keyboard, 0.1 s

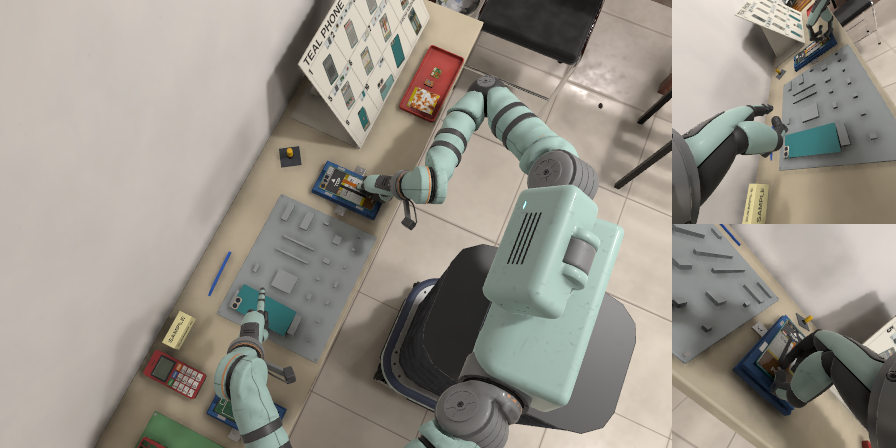R 80 1241 448, -8 100 3, -90 -8 43, 0, tips 14 31 90, 15 48 92, 5 37 62. L -154 1141 127, 0 100 0, 8 0 -100, 0, tips 26 -68 76, 22 -117 86, 5 -34 53. Base. Camera 1257, 0 96 29, 100 0 0

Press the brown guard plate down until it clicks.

R> f2
